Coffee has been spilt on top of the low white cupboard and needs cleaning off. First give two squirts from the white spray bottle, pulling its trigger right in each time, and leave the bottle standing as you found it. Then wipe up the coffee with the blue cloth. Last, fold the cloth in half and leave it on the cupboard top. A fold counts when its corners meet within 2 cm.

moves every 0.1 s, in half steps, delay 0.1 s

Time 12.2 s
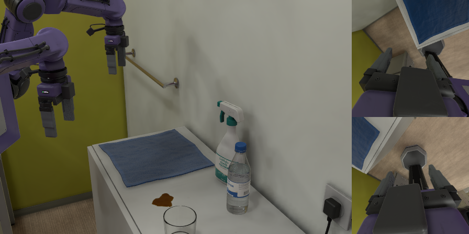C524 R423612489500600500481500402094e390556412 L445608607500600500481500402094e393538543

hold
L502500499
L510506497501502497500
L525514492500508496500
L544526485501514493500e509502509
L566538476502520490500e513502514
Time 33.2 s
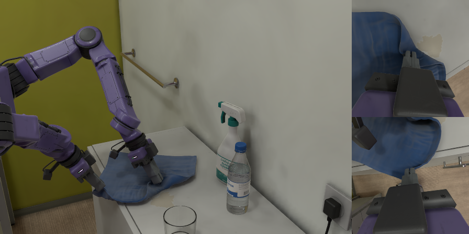C524 R441671510548585523543500410002e409581426 L485674523545588485471498404003e426578589

R503426552501490497500 L500422614490468498500
R503424552502490499500 L503420615490466498500e421492593
R504424554502490499500 L506418613490464498500
R503420556502490499500 L510416611489464496500
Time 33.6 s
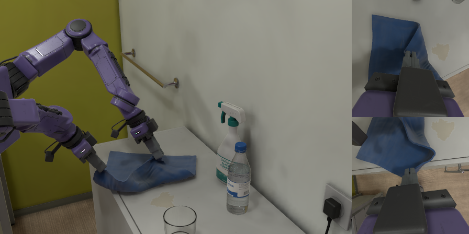C524 R442658519548584526548500412002e408576429 L486661542549586488489493401003e415574605

R503414561502490499500 L514412609489462496500
R504408563501488497500 L517406607489460496500
R502406564501488497500 L521404606489458496500
R504406563501488497500 L522402603487458497500
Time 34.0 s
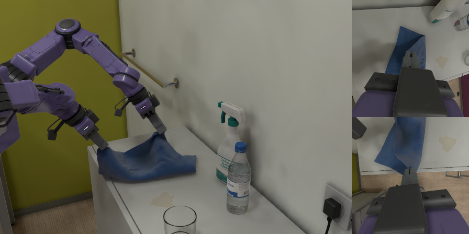C524 R443644529547584529553500415002e406571434 L489646560553584493510486401003e401576617

R505406564502488499500 L522402603487458497500e454526534
R505408564502488499500 L523402605487458497500e466540530
R503408565504488498500 L523402605489458496500e478544524
R502408564504490498500 L523402605489458496500e486540518
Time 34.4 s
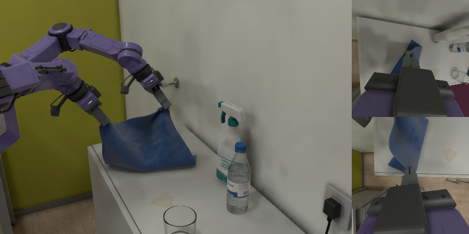C524 R444628539545583532559500419002e404567440 L492630577555583500532478408003e393580623

R504406563503490496500 L523400605488458495500e494524510
R503406561501490497500 L520400604488458495500e497506504
R502408559501488497500 L518402600489458496500e505496497
R501412551502490499500 L515408584490466498500e505484493
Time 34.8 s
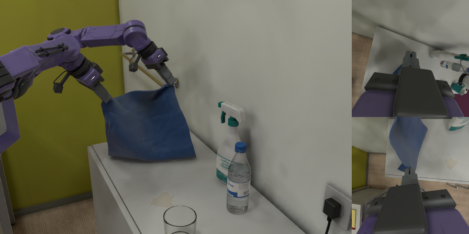C524 R445613550544582536563500422002e402564447 L496614594557582507552471419003e391585626

R502418539502492499500 L510414562493474499500
R499420525 L505416538496484497500
R497426513 L501424520
R504456498 L504456500
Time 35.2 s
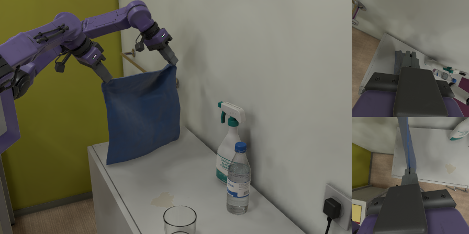C524 R445599557543582538566500425002e399561455 L498599604556582512562468429003e392582624

R513494485 L512492488
R523530475 L522528476
R531552467 L532550469
R541568456 L542568455
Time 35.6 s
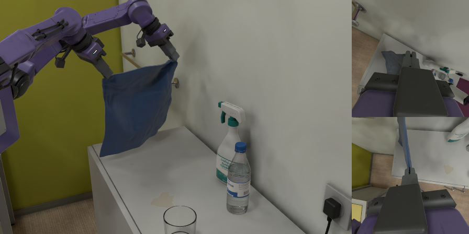C524 R447598554543582538566500425002e398560454 L500598602556582512563468429003e394579623

R550578444 L550580444
R559588433 L559588433
R565594428 L564594426
R566596425 L566596425
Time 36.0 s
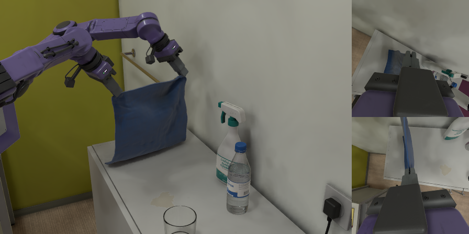C524 R455611545543582538566500425002e403566446 L508611593556582513563468429003e400578619

R565594428 L564594426
R561592430 L563592429
R560590432 L561590430
R560588432 L560588432
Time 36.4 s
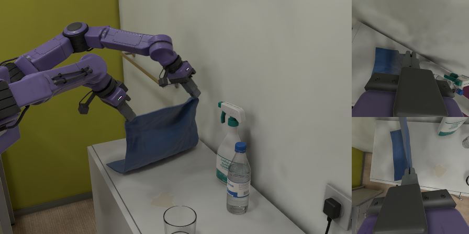C524 R466627533543582538566500425002e407574437 L519627581556582513563468429003e411578610

R558582436 L558582436
R547568446 L547568446
R533550459 L534550461
R517528476 L520528477
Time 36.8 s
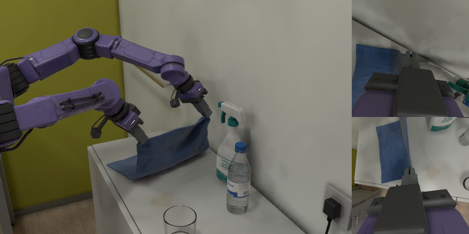C524 R475640523543582538566500425002e410582430 L528641571556582512563468429003e421581600

hold
R501502497
R500500500
hold
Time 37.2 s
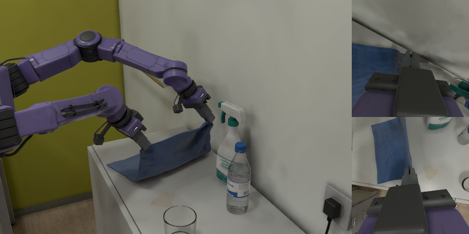C524 R477642521543582538566500425002e410584429 L530643568556582512563467429003e424583596

hold
hold
hold
hold
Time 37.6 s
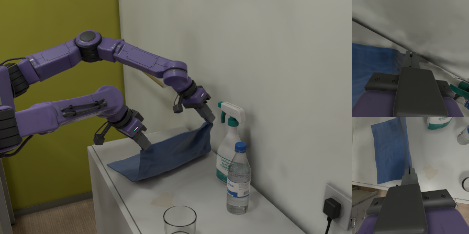C524 R477643521543582538566500425002e410584429 L530643568556582512563468429003e424583596

hold
R487502511 L488502508
R471504523 L476504519
R446508544 L455508535
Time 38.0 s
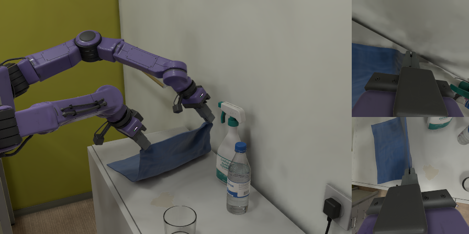C524 R476643521543582538566500425002e410584429 L529643569556582512563468429003e424583597

R426512563 L441512547
R417522572 L432522556
R419534576 L431534559
R428550571 L434552561
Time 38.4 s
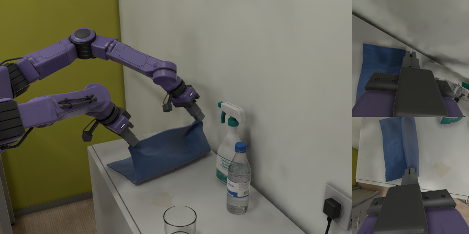C524 R465645532543582538566500425002e410582434 L520646577557582512562467429003e417583606

R437562567 L441564562
R445570560 L449570559
R453570554 L453570554
R462562545 L461562544
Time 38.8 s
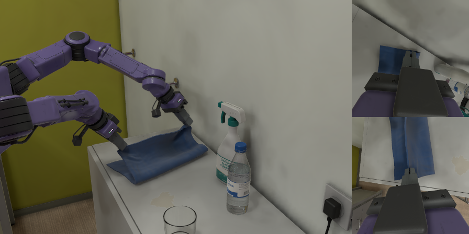C524 R454655543543582538566500425002e411584443 L510656587556582512562467429003e408587616

R470554535 L470556535
R477548527 L477550527
R479548521 L480548523
R483548520 L482548522
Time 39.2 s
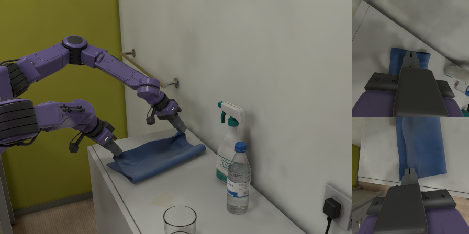C524 R449665549543582538566500425002e411589450 L505665593556582512563467429003e403592621

R481548520 L483548520
R485544519 L483546520
R484540517 L486538516
L490526512
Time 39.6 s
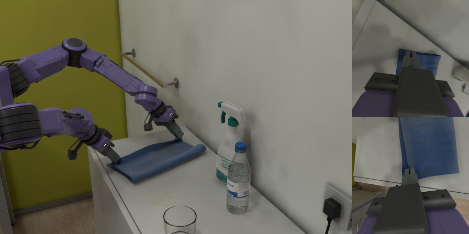C524 R447673553543582538566500425002e411593455 L503673597556582512563468429003e402595622

R495512504
hold
hold
hold
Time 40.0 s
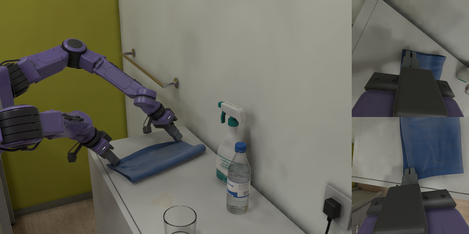C524 R446675554543582538566500425002e411595457 L502676598556582512563467429003e401596623

R492502502 L496500497
R487502502 L494500496
R487502502 L494500496
hold
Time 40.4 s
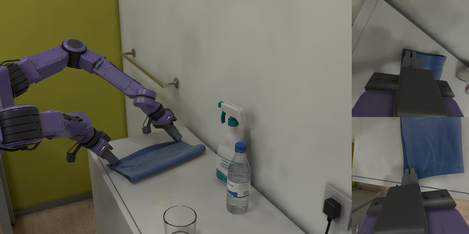C524 R445675554543582538566500425002e411595457 L501676598556582512563467429003e401596623

hold
hold
R500500500500500500524 L499500498500500500523
hold
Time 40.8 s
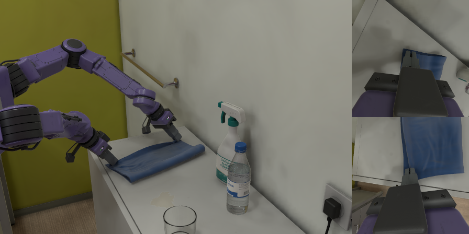C524 R444676554543582538566500425002e411595457 L501676598556582512563468429005e401596623

hold
L500500500
R498500501e502510499 L498500501
R493502508e501514502 L493502508
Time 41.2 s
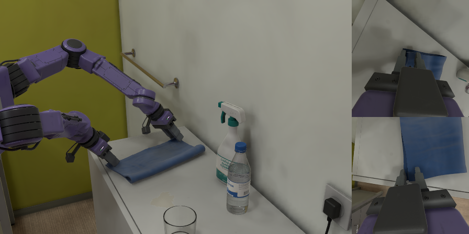C524 R444676554543582538566500425026e411595457 L501676598556582512563467429026e401596623

R486502516e500522509 L486504516
R479496521e499522512 L480498523
R477486522 L478486524
R482460518 L482460518
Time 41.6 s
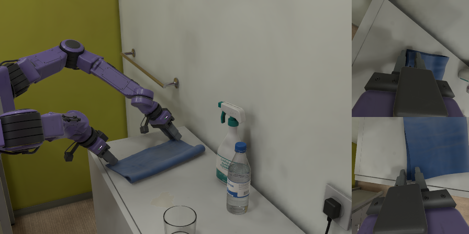C524 R442675557543582538566500425026e411598458 L499676600556582512563467429026e398597624

R488438508 L487436506
R494414496 L493414495
R497402486 L497402486
R497396479 L498396479
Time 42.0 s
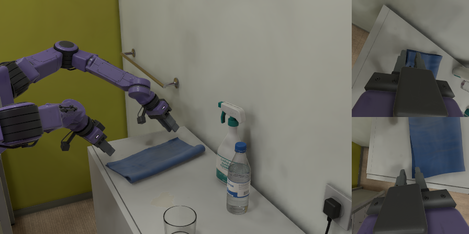C524 R440665558543582538566500425026e411594458 L497665601556582512562467429026e392598627

R497398477 L497400477
R497416479 L497418479
R497440486 L497440486
R498466492 L500466491
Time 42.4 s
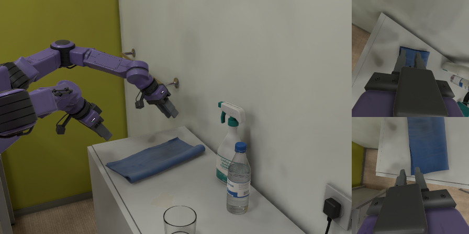C524 R439649554543582538566500425026e410584452 L496650598556582512562467429026e390597628

hold
hold
hold
L500498500
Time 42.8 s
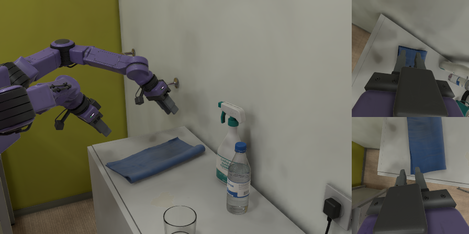C524 R439646554543582538566500425026e409582451 L496647597556582512563467429026e390596628

hold
R502510499500500500505
R507528501 L500500500
R514558502
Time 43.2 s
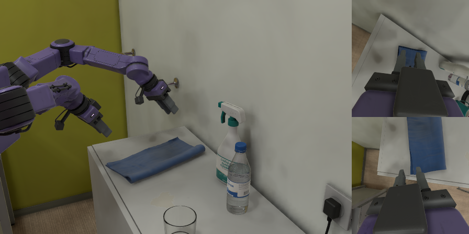C524 R440647554543582538566500425031e410582451 L496647597556582512563467429026e390596628

R521590503e511558513
R524606504
R521608503
R519592502
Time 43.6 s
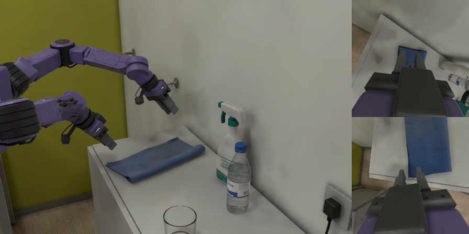C524 R443661554543582538566500425031e411590453 L496647597556582512563467429026e390596628

R510572502
R504556500
R500544500
R501534497
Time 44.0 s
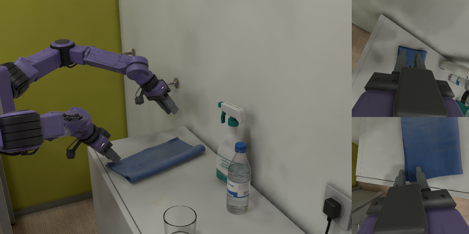C524 R445674554543582538566500425031e411598456 L496647597556582512563467429026e390596628

R499520498
hold
hold
hold
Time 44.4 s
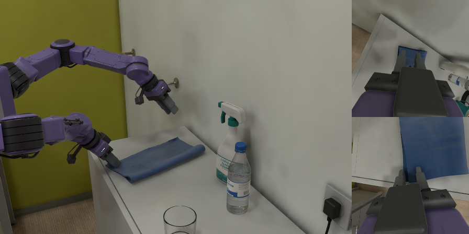C524 R445677554543582538566500425031e411600456 L496647597556582512563467429026e390596628

R500500500500500500490
R500500500500500500490
R500500500500500500490
R500500500500500500490
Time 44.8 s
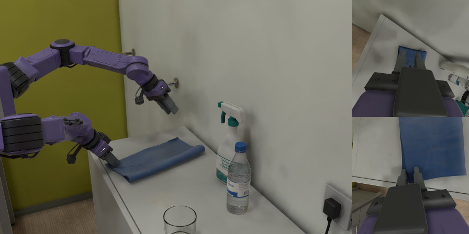C524 R445677554543582538566500425020e411600456 L496647597556582512563467429026e390596628

R500500500500500500494
R500500500500500500494
hold
hold
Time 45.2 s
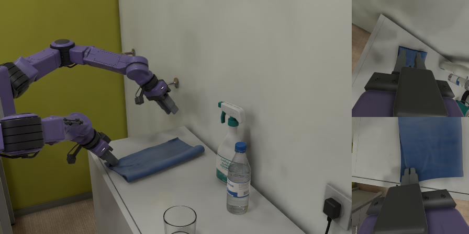C524 R445677554543582538566500425003e411600456 L496647597556582512563467429026e390596628

hold
hold
hold
hold
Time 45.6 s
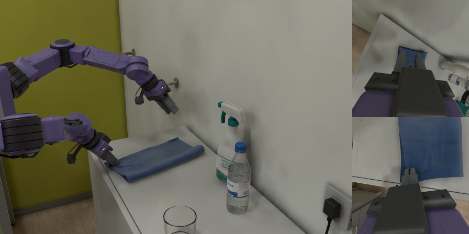C524 R445677554543582538566500425003e411600456 L496647597556582512563467429026e390596628

hold
hold
hold
hold
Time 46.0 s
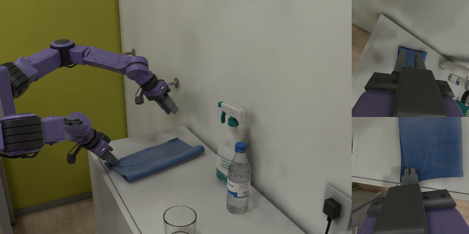C524 R445677554543582538566500425003e411600456 L496647597556582512563467429026e390596628

hold
hold
hold
hold
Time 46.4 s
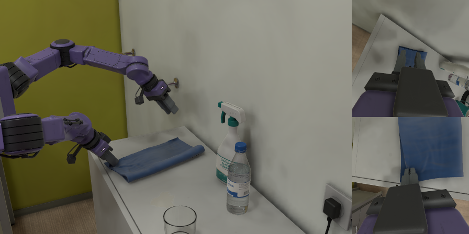C524 R445677554543582538566500425003e411600456 L496647597556582512563467429026e390596628

hold
hold
hold
hold
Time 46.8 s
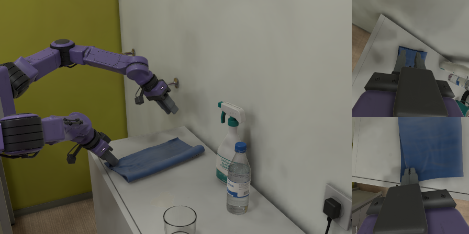C524 R445677554543582538566500425003e411600456 L496647597556582512563467429026e390596628

hold
hold
hold
hold
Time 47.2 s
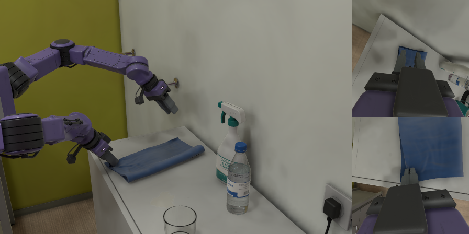C524 R445677554543582538566500425003e411600456 L496647597556582512563467429026e390596628

hold
hold
hold
hold
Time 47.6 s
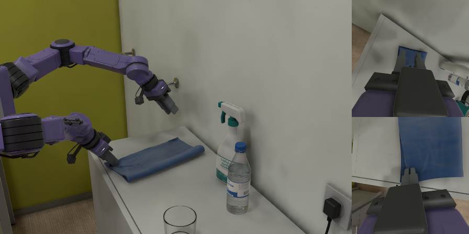C524 R445677554543582538566500425003e411600456 L496647597556582512563467429026e390596628

hold
hold
hold
hold
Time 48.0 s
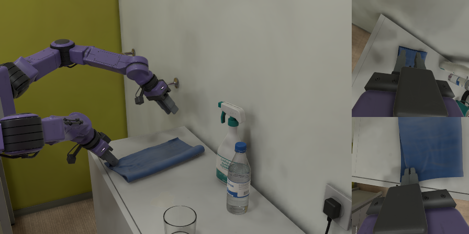C524 R445677554543582538566500425003e411600456 L496647597556582512563467429026e390596628

hold
hold
hold
hold
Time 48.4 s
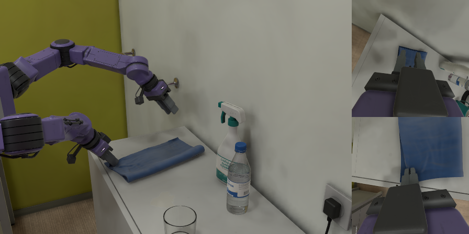C524 R445677554543582538566500425003e411600456 L496647597556582512563467429026e390596628

hold
hold
hold
hold
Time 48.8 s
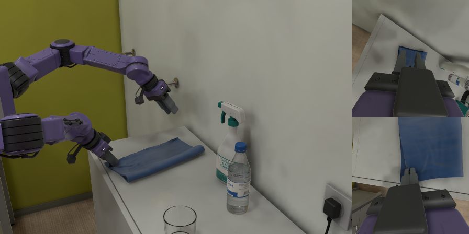C524 R445677554543582538566500425003e411600456 L496647597556582512563467429026e390596628

hold
hold
hold
hold
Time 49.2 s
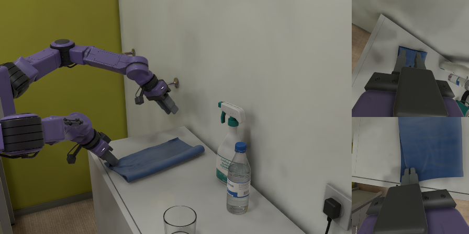C524 R445677554543582538566500425003e411600456 L496647597556582512563467429026e390596628

hold
hold
hold
hold
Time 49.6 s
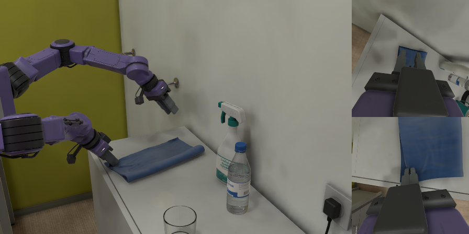C524 R445677554543582538566500425003e411600456 L496647597556582512563467429026e390596628

R505486496
R508470489
R514446482
R515432477
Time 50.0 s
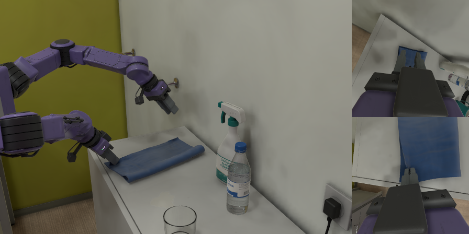C524 R446674553543582538566500425003e411599455 L496647597556582512563467429026e390596628

R514426480
R506436490
R493470508
R481506525
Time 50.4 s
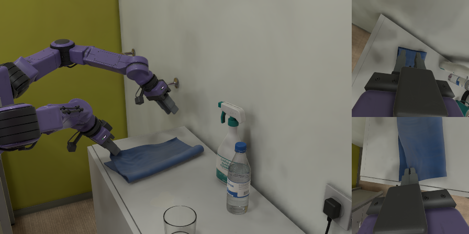C524 R448663551543582538566500425003e412592451 L496647597556582512563467429026e390596628

R476534532
R477542529
R482546522e497530526
R485546519e497532521
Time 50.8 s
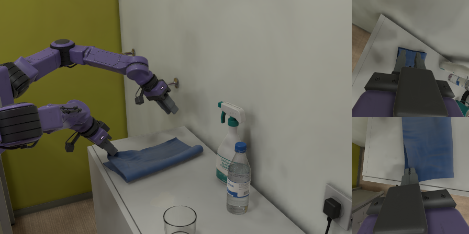C524 R444667555543582538566500425003e411593455 L496647597556582512563467429026e390596628

R487544515e497532521
R490538512e497528517
R493524508e498518510
Re499508507
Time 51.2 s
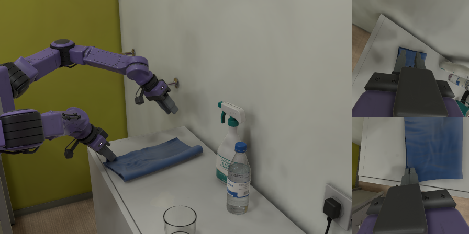C524 R442675558543582538566500425003e411598459 L496647597556582512563468429026e390596628

hold
hold
hold
R498500501500500500523
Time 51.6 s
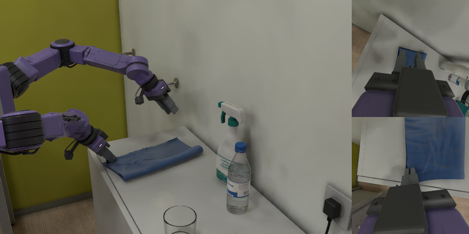C524 R442675558543582538566500425003e410599460 L496647597556582512563467429026e390596628

hold
hold
hold
R497502504
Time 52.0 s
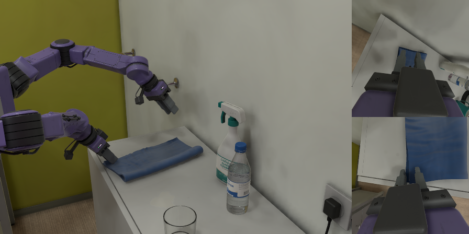C524 R442675559543582538566500425026e410599460 L496647597556582512563467429026e390596628

R490504512e498514510
R484502521e497522513
R479494526e496520515
R484474521e497508508
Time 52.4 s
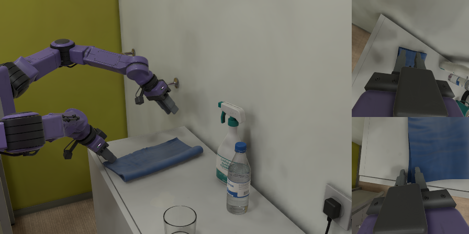C524 R440676561543582538566500425026e410601461 L496647597556582512563467429026e390596628

R488448512
R492424502
R496406491
R496398482
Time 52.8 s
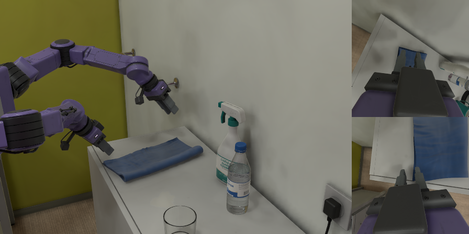C524 R438667563543582538566500425026e410600462 L496647597556582512563467429026e390596628

R496396478
R494408478
R497426484
R497452490
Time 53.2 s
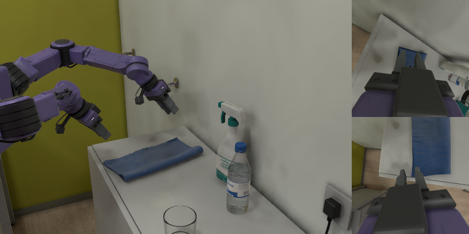C524 R437651559543582538566500425026e410590457 L496647597556582512563467429026e390596628

R499476494
hold
hold
hold
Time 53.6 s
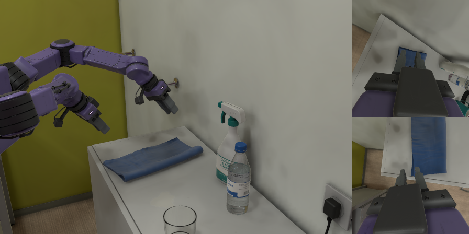C524 R437646558543582538566500425026e410586455 L496647597556582512563467429026e390596628

R498516501
R496536502
R494564505
R490586507e504548518
